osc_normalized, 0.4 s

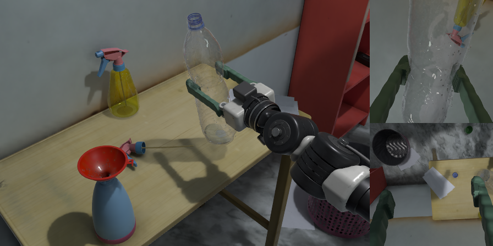R 432 36 1189, 0 0 -100, 0 100 0, 124. L 618 337 928, 96 -27 -4, 25 94 -23, 65. Camera 171 915 1369, 53 -59 -61, -75 -66 -2

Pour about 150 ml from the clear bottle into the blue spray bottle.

[0.000, 0.000, 0.000, 0.000, 0.000, 0.000, -1.00, 0.058, -0.176, -0.104, 0.274, -0.074, 0.000, 0.01]
